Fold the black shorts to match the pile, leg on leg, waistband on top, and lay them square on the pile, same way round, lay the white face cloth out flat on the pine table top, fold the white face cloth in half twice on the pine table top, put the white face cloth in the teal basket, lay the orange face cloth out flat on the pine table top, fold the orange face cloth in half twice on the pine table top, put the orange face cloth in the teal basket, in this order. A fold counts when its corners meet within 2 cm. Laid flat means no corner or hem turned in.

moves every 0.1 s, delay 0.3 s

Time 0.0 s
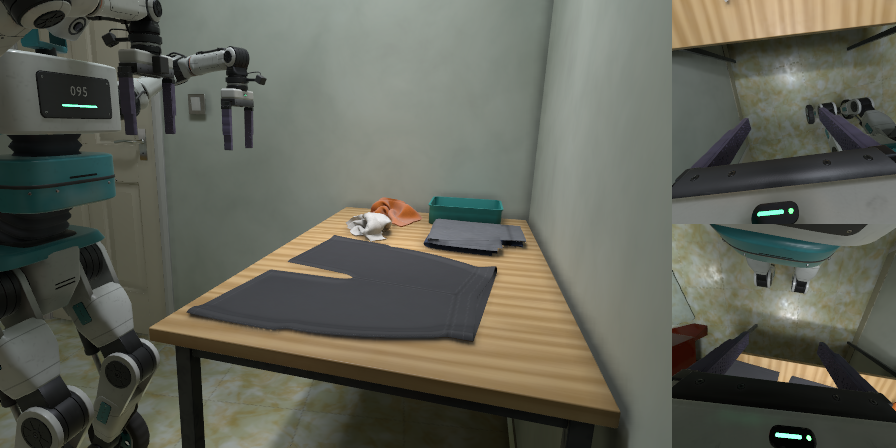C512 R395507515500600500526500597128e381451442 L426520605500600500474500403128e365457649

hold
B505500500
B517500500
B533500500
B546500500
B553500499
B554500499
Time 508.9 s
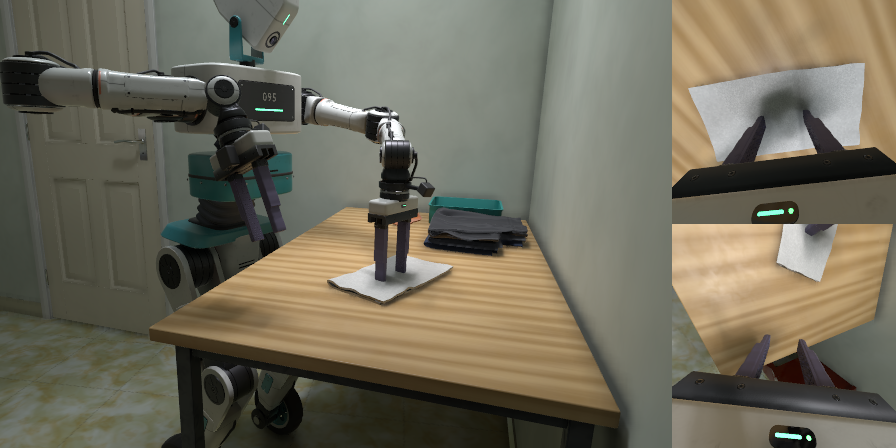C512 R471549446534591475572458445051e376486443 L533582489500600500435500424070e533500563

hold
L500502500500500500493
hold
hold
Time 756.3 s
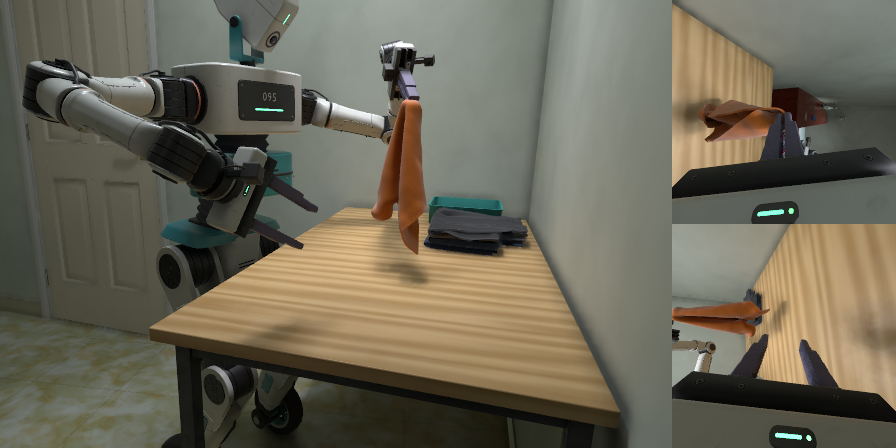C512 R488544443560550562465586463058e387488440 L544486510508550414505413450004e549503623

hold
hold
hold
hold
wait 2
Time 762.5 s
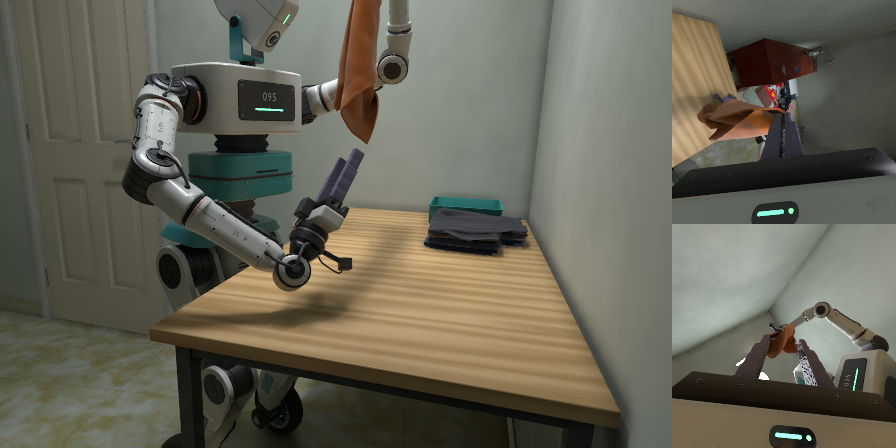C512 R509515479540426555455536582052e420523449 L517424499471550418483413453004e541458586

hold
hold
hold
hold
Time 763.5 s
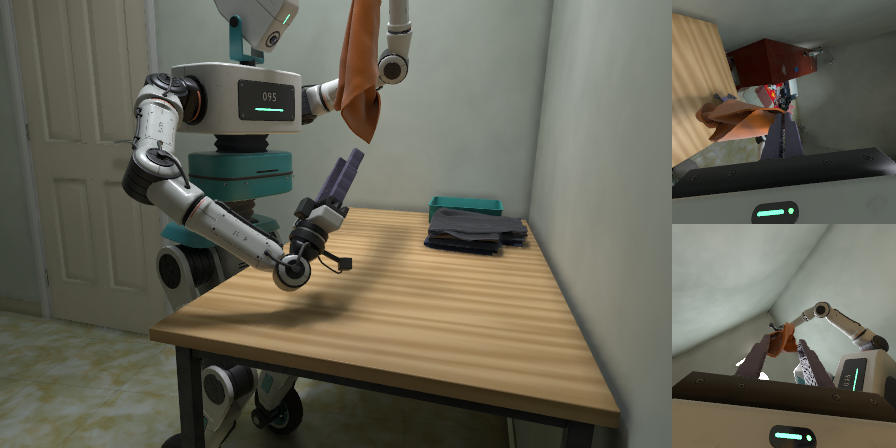C512 R509515479540426555455536582052e420523449 L517424499471550418483413453004e541458586

hold
hold
hold
hold
hold
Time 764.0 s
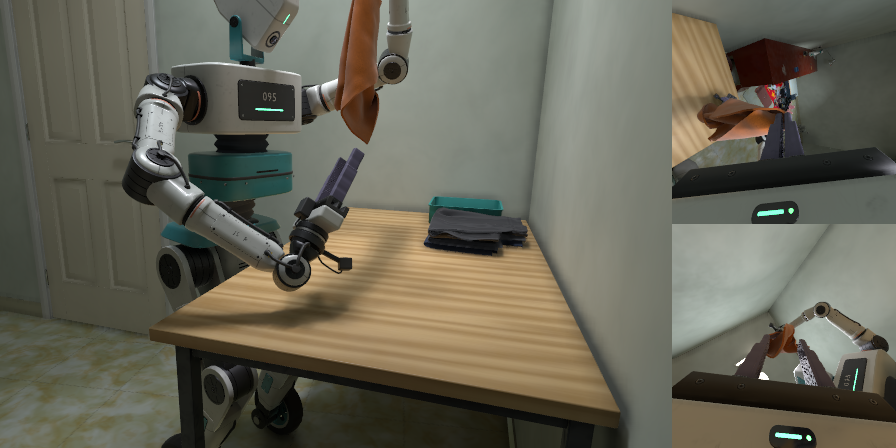C512 R509515479540426555455536582052e420523449 L517424499471550418483413453004e541458586

hold
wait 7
R502497503500500500497
R505493506
R508490508
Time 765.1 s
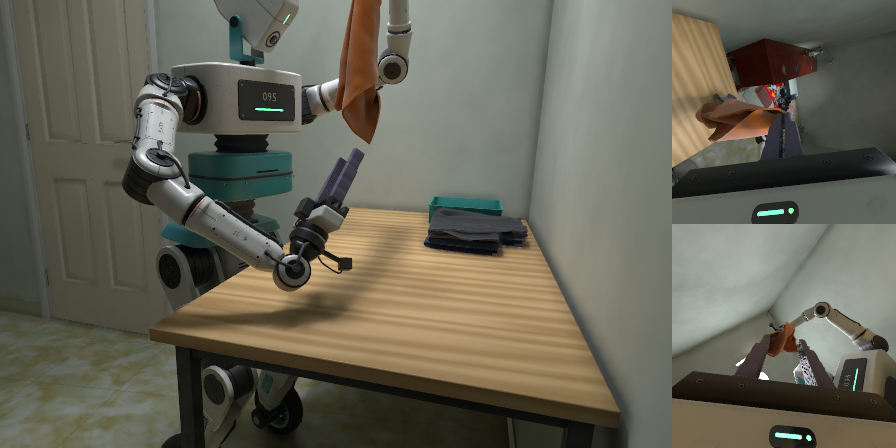C512 R509515479540426555455536582052e420523449 L517424499471550418483413453004e541458586

R509487510
R510486511
R510486512500501500496e504493498
R509487512
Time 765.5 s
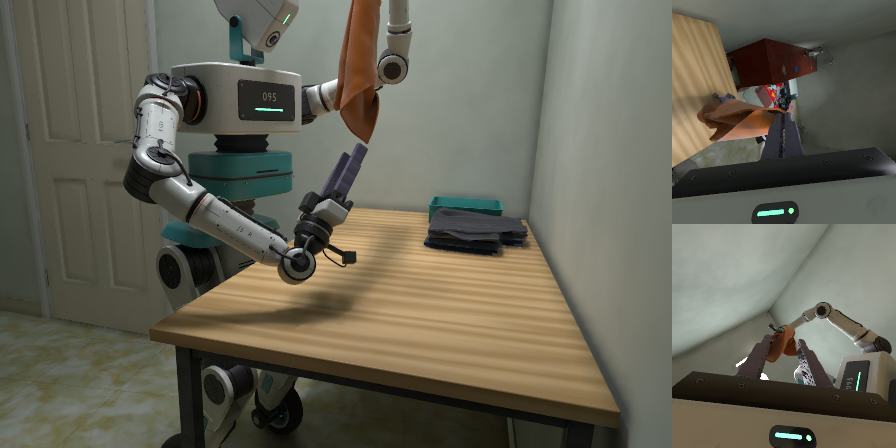C512 R512512481540426555455536582049e420522449 L517424499471550418483413453004e541458586

R509487511
R508490509
R506492506
R503495503
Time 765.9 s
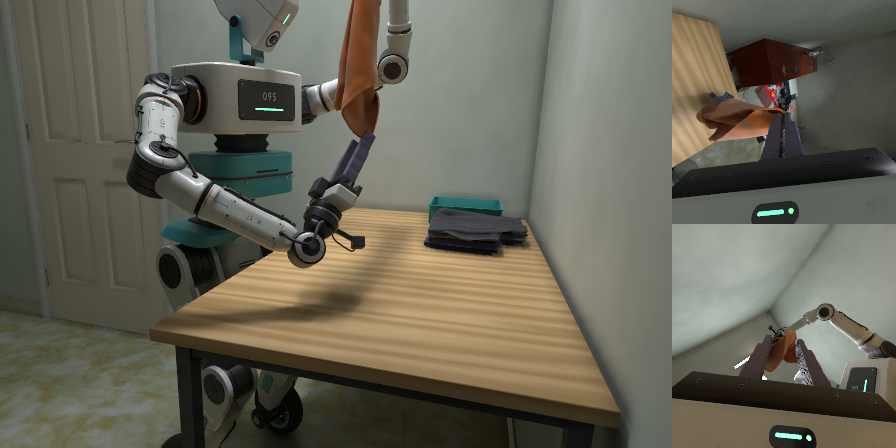C512 R516506486540426554456536582045e422520449 L517424499471550418483413453004e542458586

hold
R500500500
R500500500500500500487
hold
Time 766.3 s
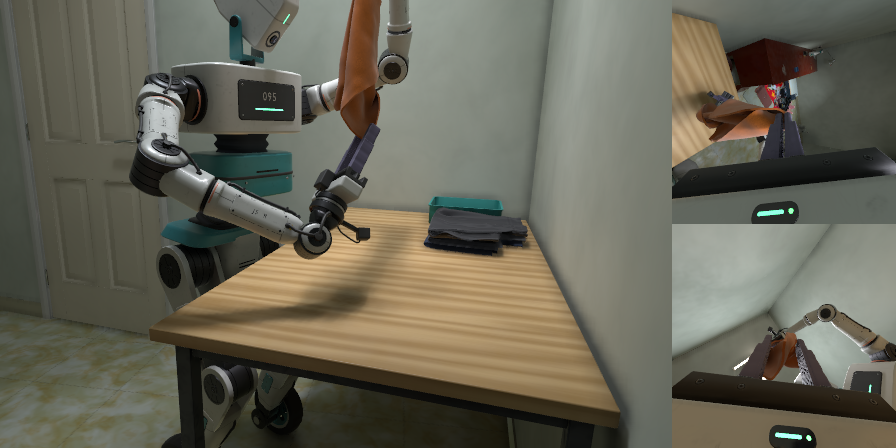C512 R518503489540426554456536582045e423519448 L517424499471550418483413453004e542458586

hold
hold
R500501500500500500483
hold
R500500500
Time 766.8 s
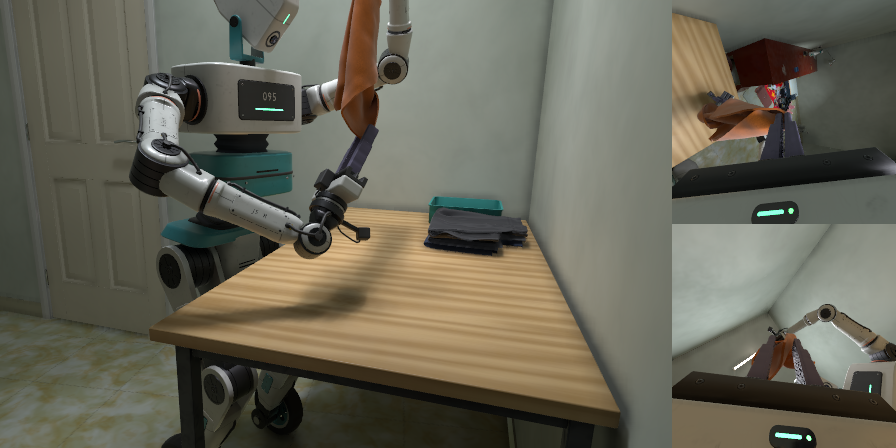C512 R518503489540426554456536582032e423519448 L517424499471550418483413453004e542458586

hold
R500500500500500500485
R500500500
hold
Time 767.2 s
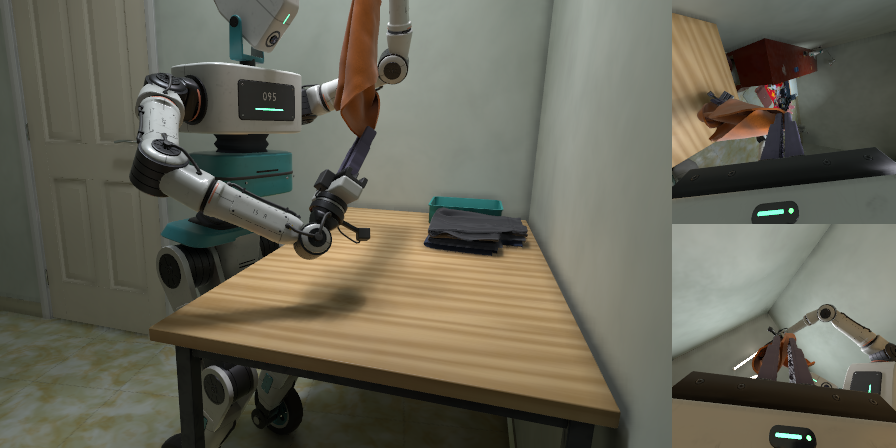C512 R518503489540426554456536582015e423519449 L517424499471550418483413453004e542458586

hold
hold
hold
hold
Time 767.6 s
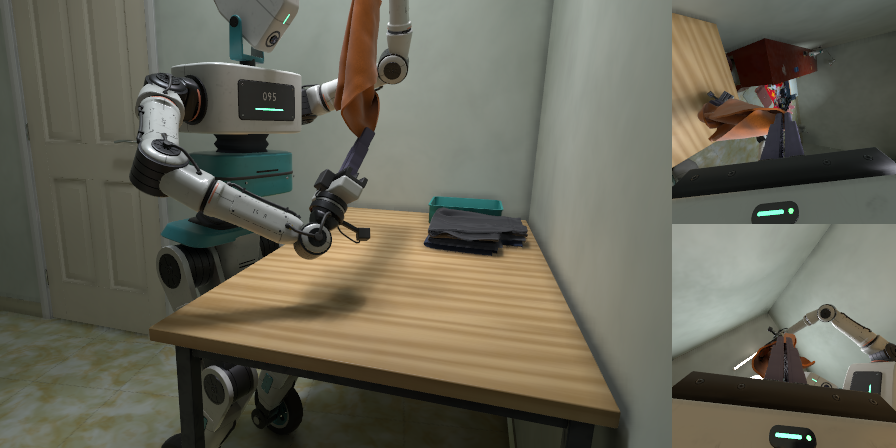C512 R518503489540426554456536582003e423519449 L517424499471550418483413453004e542458586

hold
hold
hold
hold
hold
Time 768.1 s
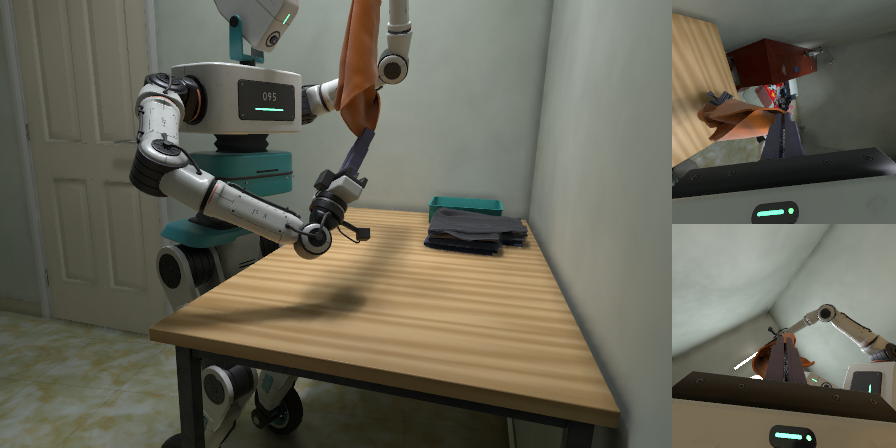C512 R518503489540426554456536582003e423519449 L517424499471550418483413453004e542458586

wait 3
R501499499499501501500 L502500504
R502498498498502502500 L504501508
R503496497496504503500 L507502514501499500500
R504495497494505504500 L509504518
R506494496493506505500 L511505522501499500500
R507493495492508506500 L513506524
R507492494491508506500 L513507525501498500500
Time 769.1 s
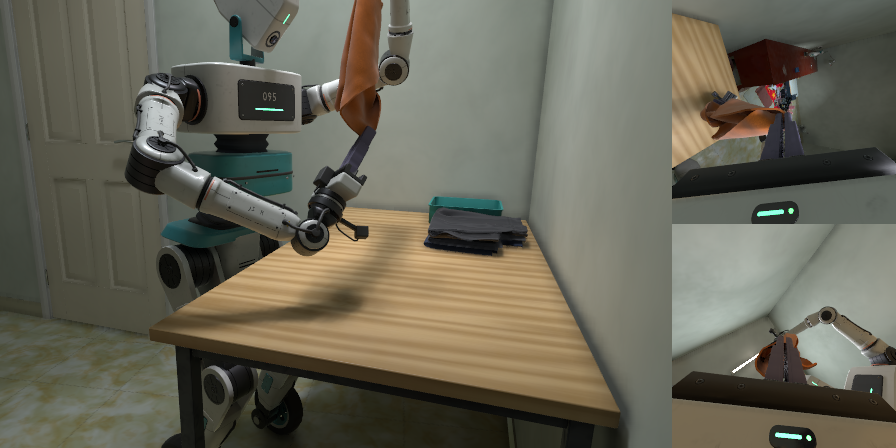C512 R519502488544429555458538582003e421517447 L519424502472550418483414453004e543459588

R506492494491508506500 L512508523
R507493494491508506500 L512510521501498499500
R507493494492508506500 L512510520
R507493494492508506500 L512510519501499500500e505509519
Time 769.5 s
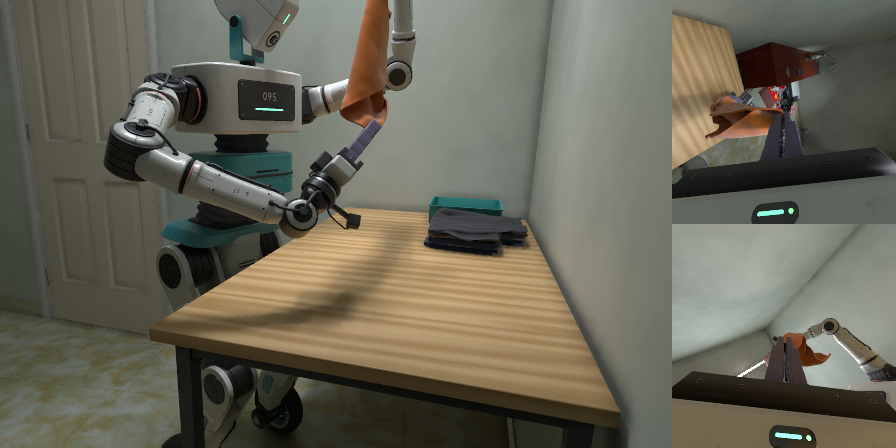C512 R522499486556440557463544582003e414511443 L524427512474551418485414452004e546462595

R507493494491508506500 L512511518501498500500
R507492494491508506500e486481495 L512513517
R506492495491508506500 L512515516501499500500
R507492495492508506500 L512517515501498500500
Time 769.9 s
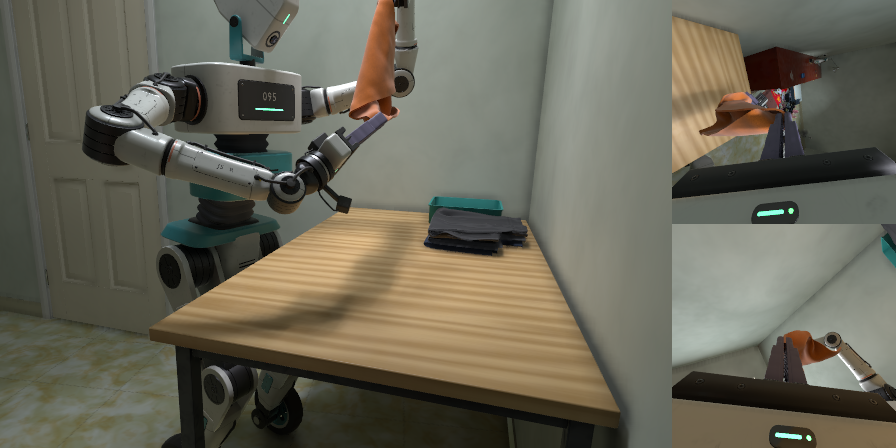C512 R525496483568453556468551580003e407505440 L530431521476551418486414451004e549467603

R507493494492508506500 L511517515501498500500
R507493494491508506500 L511518513501498500500
R507492494491509506500 L511519511
R507492494492509506500 L511519510501499499500
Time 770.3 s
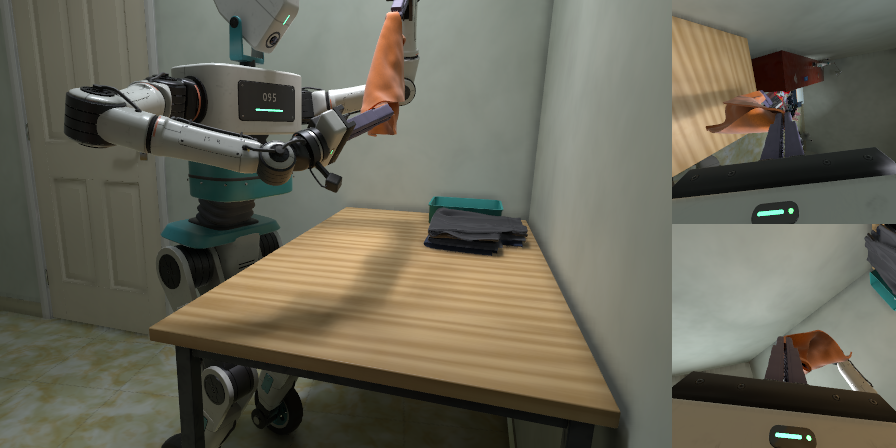C512 R528492481578467553473558577003e402497439 L535438528478552417487414450004e551473610

R507493494492508506500 L510519509501498499500
R507493495491508506500 L510519507501498500500
R507492495491508506500 L510519506501498500500
R507492494492508506500 L510520506501498500500
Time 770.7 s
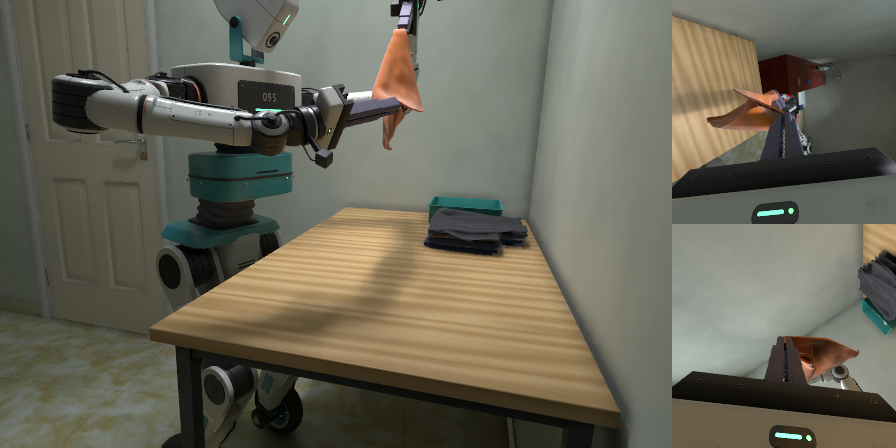C512 R531489478587481545477565572003e398492438 L540446533481552417488415449004e552480617

R507493495492508506500 L510520505501498500500
R507493495492508506500 L510520504
R507493495491508506500 L509521504501499500500
R507492494491508506500 L509521502502498500500
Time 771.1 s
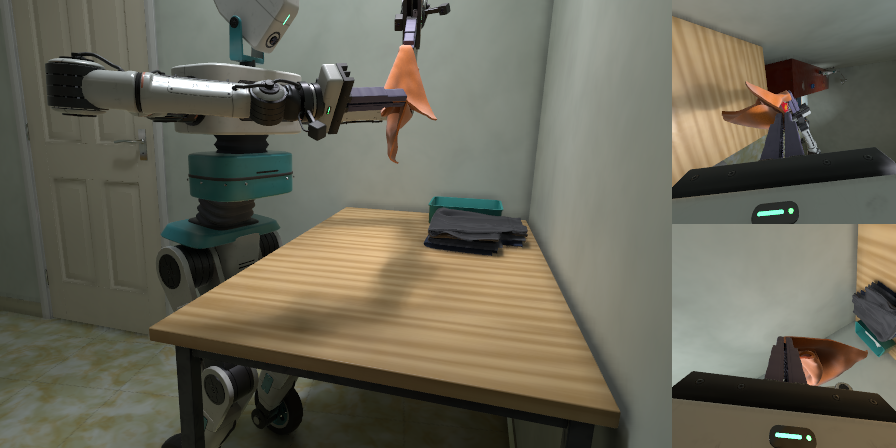C512 R534486476593494536479572566003e397486438 L545454536484553417490415448004e551487623

R507492495492508506500 L509521501
R507493494492508506500 L509521499501498500500
R507493494491508506500 L509521498501497500500
R507492494491508506500 L508521497
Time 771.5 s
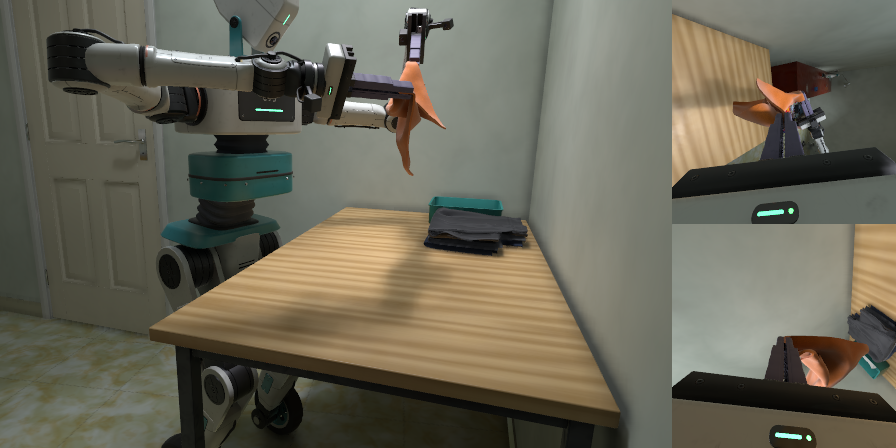C512 R537482473597507524480578559003e398476439 L549463537485554417491416446004e550493627

R507492494492509507500 L508521496501498500500
R507493494492509507500 L508522495
R506493495491508506500 L508522494500498500500
R506492495491508506500 L508522493500498500500
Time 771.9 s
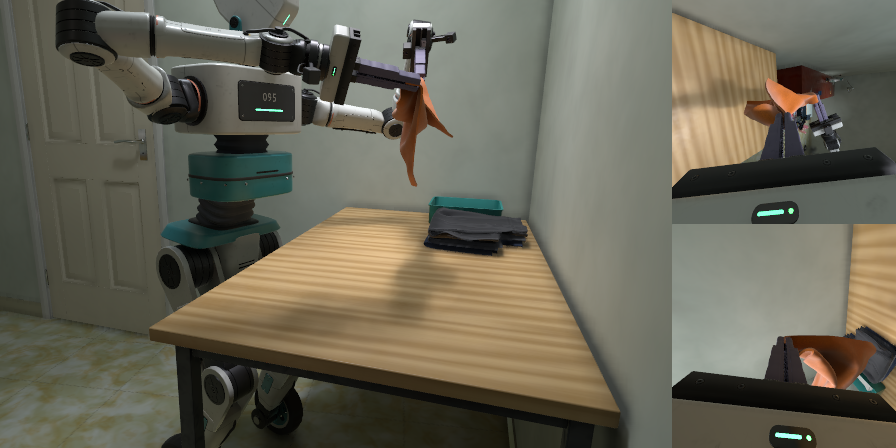C512 R540479471598518511479583552003e402464442 L552473536488555417492417445004e549499631

R507492494492508506500 L508521493501498499500
R508492494492508506500 L507521492501498500500
R507493495491508506500 L507521491501498500500
R507493495491508506500 L507520489501498500500
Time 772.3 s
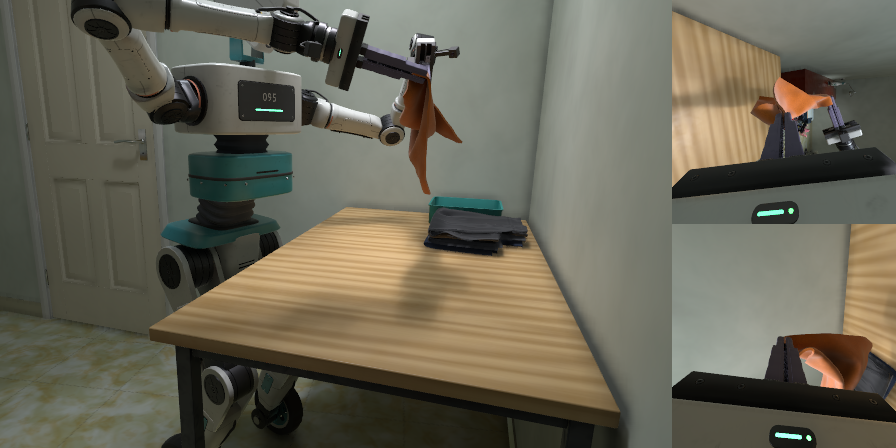C512 R543476468596528496476587544003e407453446 L556482534490555417494417445004e547504633

R507492494491508506500 L507519488501498500500
R507492494492508506500 L507519486501498500500
R507492495492508506500 L506519484500497500500
R507492495491508506500 L505519482
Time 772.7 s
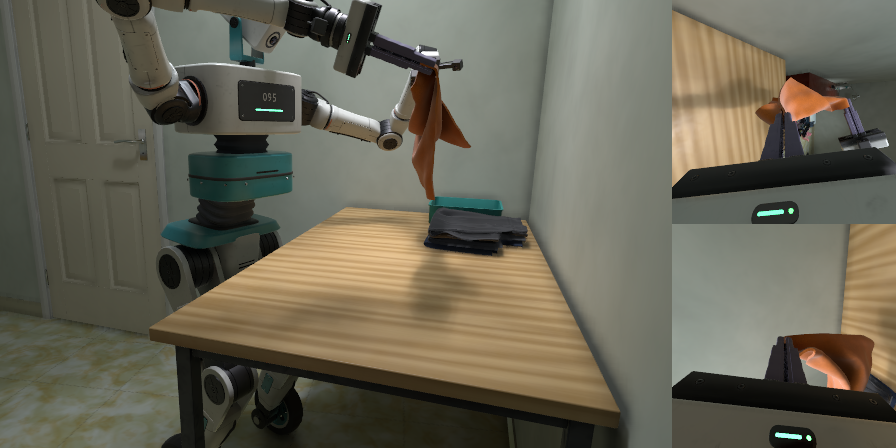C512 R546473466592535481473589536003e414444453 L559491530493556418495417444004e546508633

R506493494491508506500 L505518481501498500500
R506493494492508505500 L505515482501498500500
R505494496494506504500 L504513484501498499500
R504496498495504503500 L502510488
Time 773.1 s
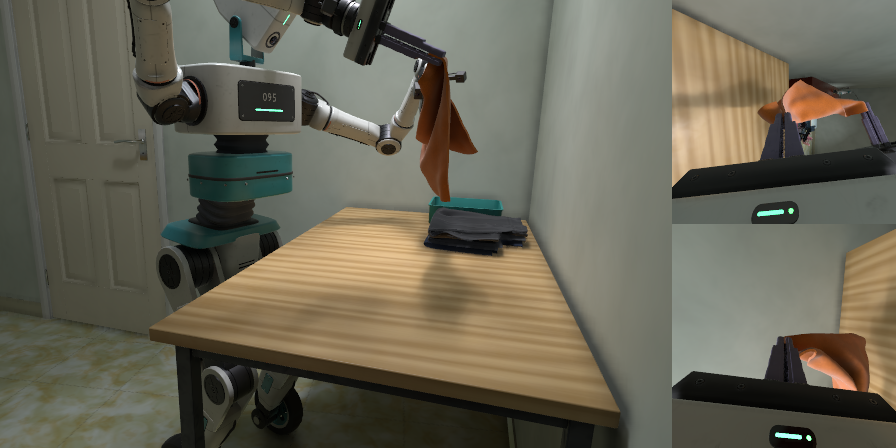C512 R549469463585540466468591528003e421436460 L561500523495557418497418443004e546512630

R503497498497503502500 L501506491500499500500
L501503496
hold
R500500500499500500500 L500500500
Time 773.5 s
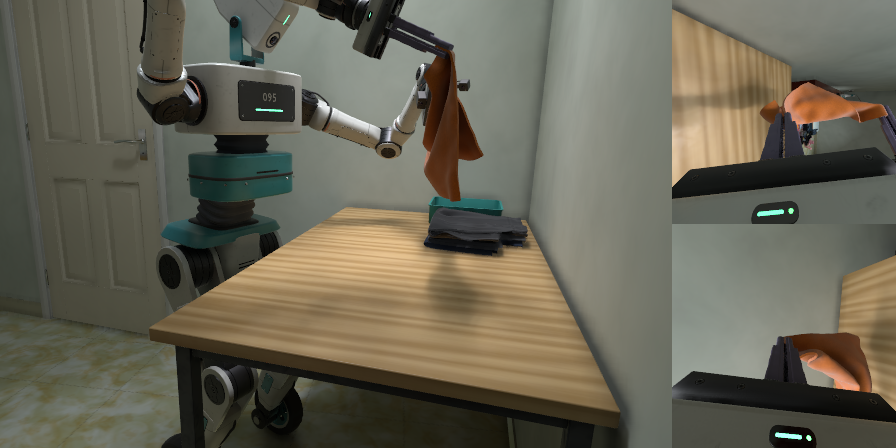C512 R551467461578542454464591523003e428433467 L563505516497558418498418442004e546514626

hold
R500500500
L500500500500500500522
hold
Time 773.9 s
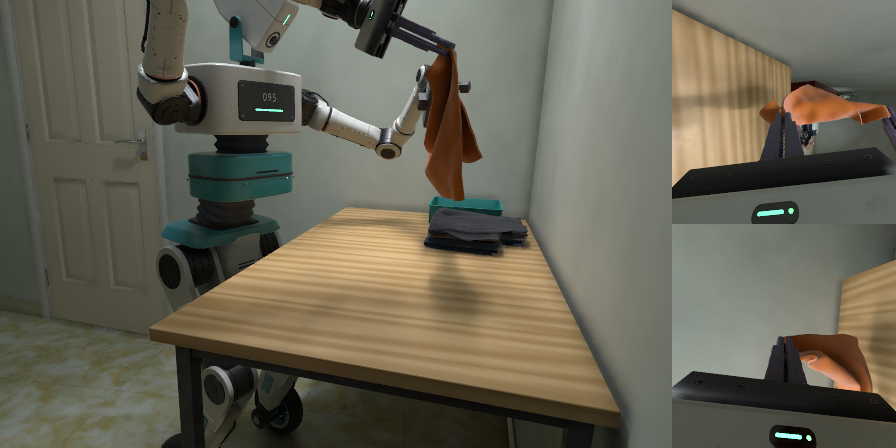C512 R551466461577542452464591522003e429432468 L563506514498557418498418443004e546515625

hold
hold
hold
hold
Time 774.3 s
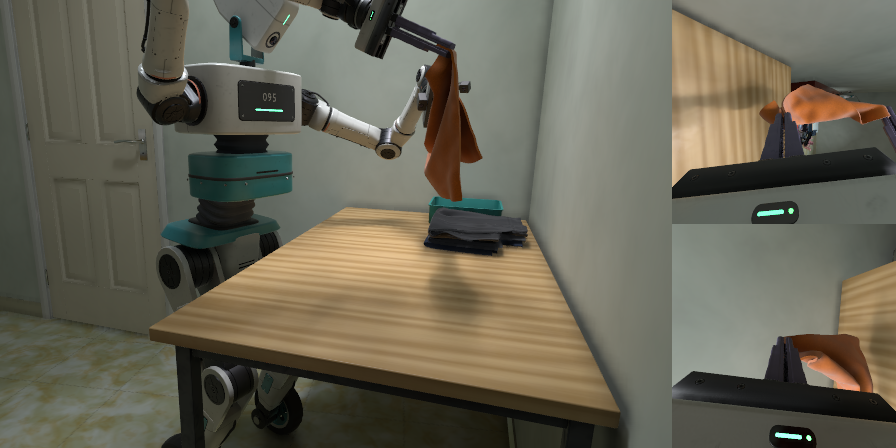C512 R551466461577542452464591522003e429432468 L563506514498557418498418443004e546515625

L500500501500500500525
hold
hold
hold
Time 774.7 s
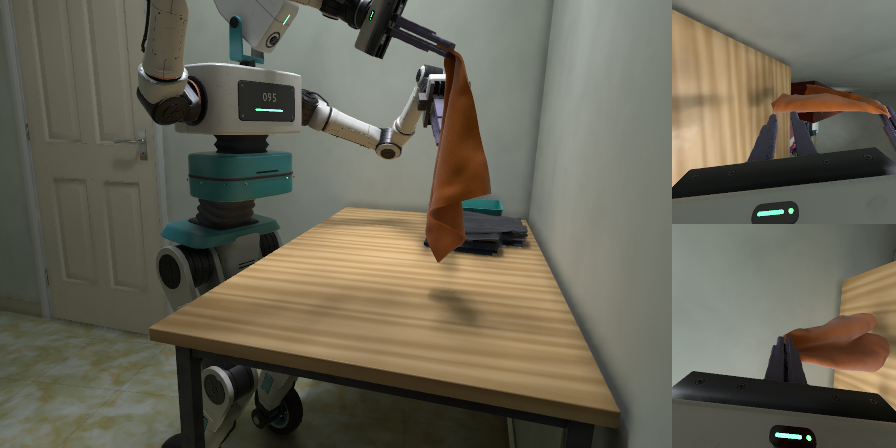C512 R551466461577542452464591522003e429432468 L563506514498557418498418443026e546515625

hold
L500502502499500501500
L500505507499499502500
L501509513498498503503
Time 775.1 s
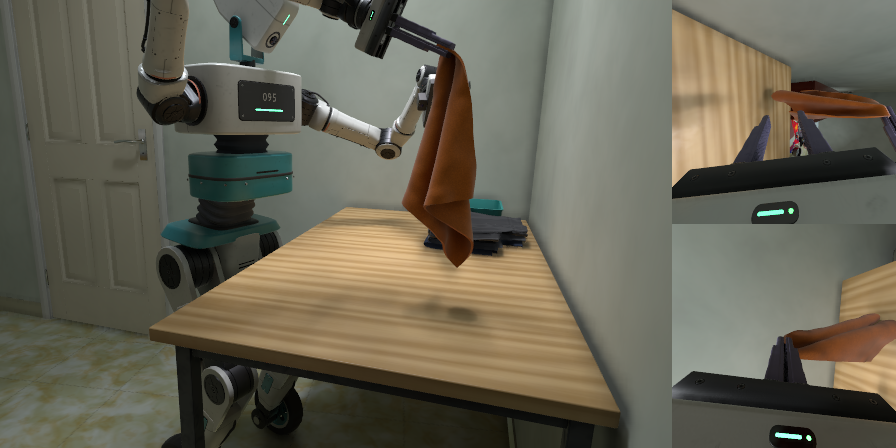C512 R551466461577542452464591522003e429432468 L563506515498557418498418443051e546515625

L502511517496497505500
L502512518496496507500
L501509516496495508500
L500507513495495509500
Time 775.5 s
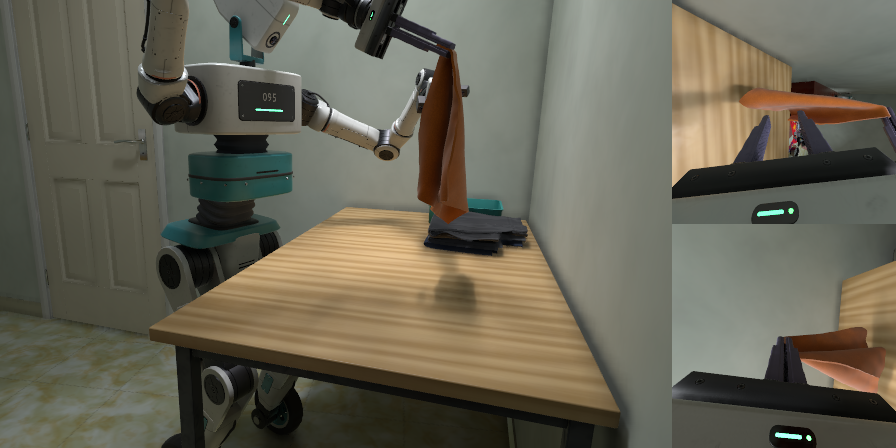C512 R551466461577542452464591522003e429432468 L564508518497556417501417444051e544516629

L499506512495496510500
L499505512495496510500
L500505511496496510500
L499505510496496510500
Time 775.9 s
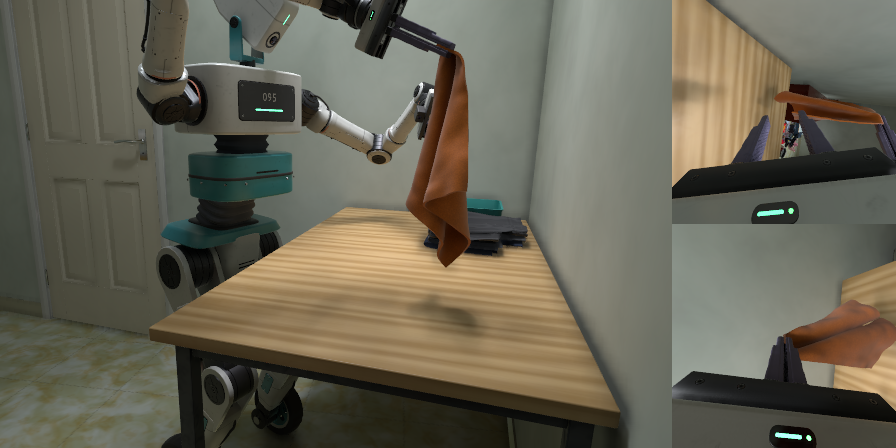C512 R551466461577542452464591522003e429432468 L564513525497550413515414450054e539520640

L499504510495495510500
L499503509495495510500
L498503508495496510500
L498502506496496510500
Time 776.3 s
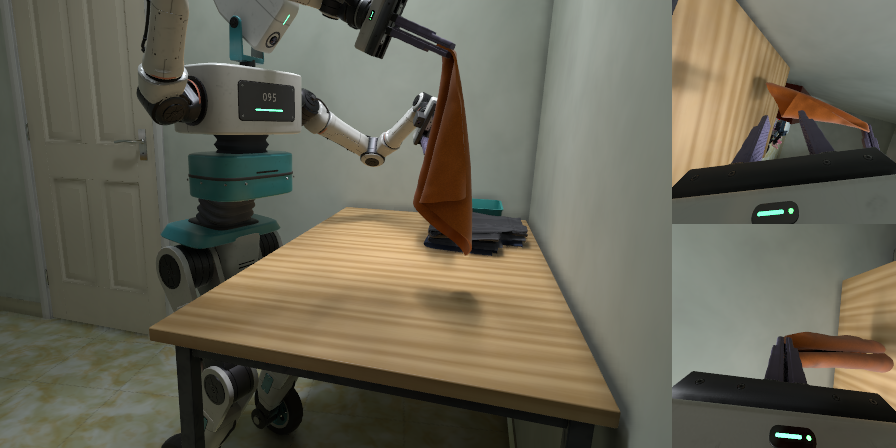C512 R551466461577542452464591522003e429432468 L564515529495543410531415458054e534523647

L498502505496496509500
L497501503496496508500
L498501501497497507500
L499500501498498504500
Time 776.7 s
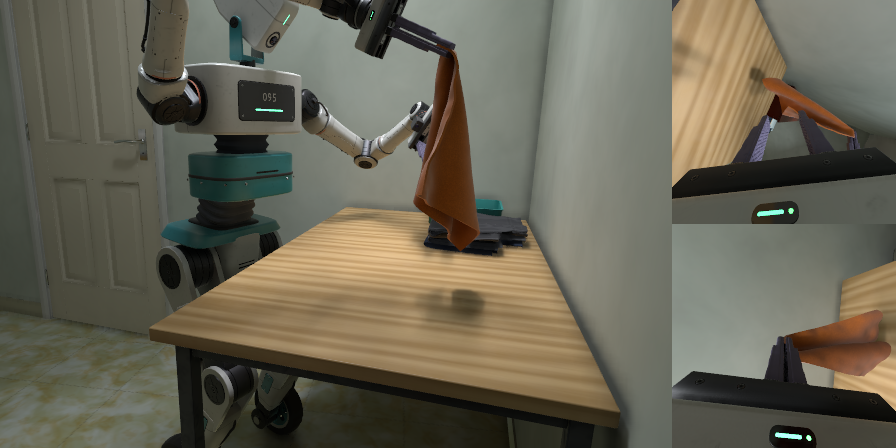C512 R551467461577542452464591522003e429432468 L563516533496536407547418467054e529526652

hold
L499500500
hold
hold
